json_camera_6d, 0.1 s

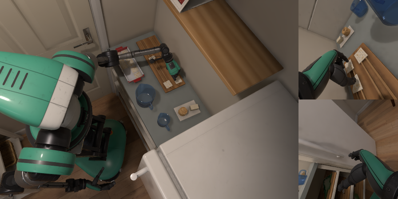R -255 477 1218, 73 -55 39, 56 82 10, 96, tips 15 -12 123, 21 106 124, 4 106 125, -13 107 122, -28 104 102. L 160 -169 1358, 18 23 96, -45 -85 29, 39, tips 15 -10 125, 15 -84 126, 6 -44 74, -10 -40 66, -21 -39 59. Base. Camera 2089, 7 -37 -93
{"right": {"position": [-0.255, 0.477, 1.218], "rotation": [0.380, -0.149, -0.913, 0.564, 0.820, 0.101], "gripper": 0.096, "thumb": [0.015, -0.012, 0.123], "index": [0.021, 0.106, 0.124], "middle": [0.004, 0.106, 0.125], "ring": [-0.013, 0.107, 0.122], "little": [-0.028, 0.104, 0.102]}, "left": {"position": [0.160, -0.169, 1.358], "rotation": [-0.876, 0.480, 0.045, -0.449, -0.846, 0.287], "gripper": 0.039, "thumb": [0.015, -0.010, 0.125], "index": [0.015, -0.084, 0.126], "middle": [0.006, -0.044, 0.074], "ring": [-0.010, -0.040, 0.066], "little": [-0.021, -0.039, 0.059]}, "base": [0.000, 0.000, 0.000]}

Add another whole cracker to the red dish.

{"right": {"position": [-0.255, 0.477, 1.218], "rotation": [0.380, -0.149, -0.913, 0.564, 0.820, 0.101], "gripper": 0.096, "thumb": [0.015, -0.012, 0.123], "index": [0.021, 0.106, 0.124], "middle": [0.004, 0.106, 0.125], "ring": [-0.013, 0.107, 0.122], "little": [-0.028, 0.104, 0.102]}, "left": {"position": [0.197, -0.152, 1.366], "rotation": [-0.876, 0.480, 0.053, -0.444, -0.844, 0.301], "gripper": 0.039, "thumb": [0.015, -0.010, 0.125], "index": [0.015, -0.084, 0.126], "middle": [0.006, -0.044, 0.074], "ring": [-0.010, -0.040, 0.066], "little": [-0.021, -0.039, 0.059]}, "base": [0.000, 0.000, 0.000]}
